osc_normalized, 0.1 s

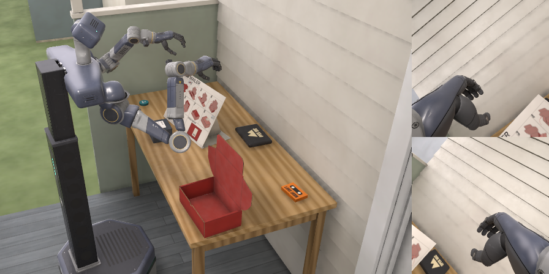R 558 -175 1260, 62 17 -76, 74 19 65, 40, tips 15 19 124, 21 74 126, 4 74 126, -13 75 121, -28 77 109. L 559 165 1262, 62 -17 -77, -74 20 -64, 45, tips 15 -17 124, 21 -77 126, 3 -78 126, -12 -77 121, -28 -79 109. Base. Camera -374 -1827 2085, 41 75 -52, 88 -48 0

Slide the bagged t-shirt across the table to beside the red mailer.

[-0.002, 0.002, 0.001, 0.000, 0.000, 0.000, 0.17, 0.000, 0.000, 0.000, 0.000, 0.000, 0.000, 0.000, 0.000, 0.000, 0.000, 0.000, 0.000, 0.000, 0.000, 0.000, -0.002, 0.002, 0.001, 0.000, 0.000, 0.000, 0.05, 0.000, 0.000, 0.000, 0.000, 0.000, 0.000, 0.000, 0.000, 0.000, 0.000, 0.000, 0.000, 0.000, 0.000, 0.000, 0.109, 0.120, 0.028]
